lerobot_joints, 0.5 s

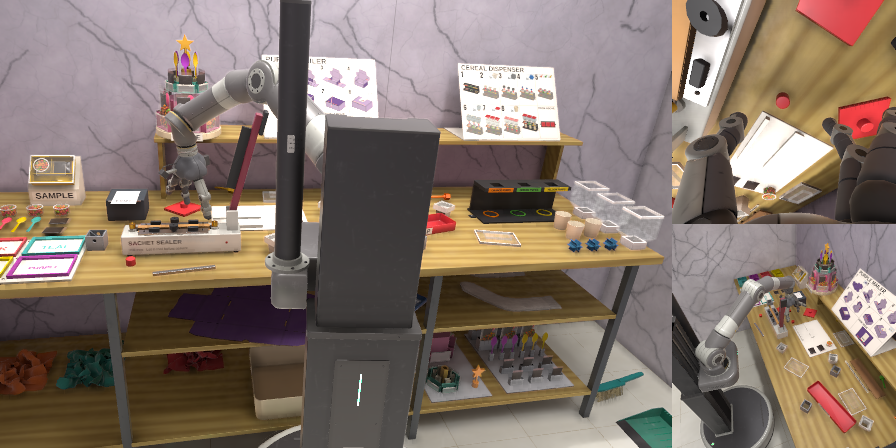R joints -37 56 13 65 -41 71 -4, 596 459 91, 11 -9 -99, 78 63 3, 108, tips 0 -65 182, 30 124 157, 0 66 184, -30 124 157. Torso joints 734. Base. Camera -1008 149 739, 91 -8 -40, -6 -100 7
{"j1.pos": -36.9, "j2.pos": 55.6, "j3.pos": 12.6, "j4.pos": 65.4, "j5.pos": -40.7, "j6.pos": 70.9, "j7.pos": -4.0, "grip.pos": 71, "thumb_x.pos": 0.0, "thumb_y.pos": -64.7, "thumb_z.pos": 182.5, "index_x.pos": 30.3, "index_y.pos": 124.5, "index_z.pos": 157.2, "middle_x.pos": 0.0, "middle_y.pos": 66.4, "middle_z.pos": 183.6, "ring_x.pos": -30.3, "ring_y.pos": 124.3, "ring_z.pos": 157.3, "t1.pos": 734.2, "forward.pos": 0.0, "left.pos": 0.0, "turn_left.pos": 0.0}

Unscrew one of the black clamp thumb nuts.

{"j1.pos": -36.9, "j2.pos": 55.6, "j3.pos": 12.6, "j4.pos": 65.3, "j5.pos": -40.7, "j6.pos": 70.9, "j7.pos": -4.0, "grip.pos": 100, "thumb_x.pos": 0.0, "thumb_y.pos": -90.5, "thumb_z.pos": 175.8, "index_x.pos": 30.3, "index_y.pos": 124.5, "index_z.pos": 157.5, "middle_x.pos": 0.0, "middle_y.pos": 88.5, "middle_z.pos": 178.0, "ring_x.pos": -30.3, "ring_y.pos": 123.6, "ring_z.pos": 157.5, "t1.pos": 734.2, "forward.pos": 0.0, "left.pos": 0.0, "turn_left.pos": 0.0}
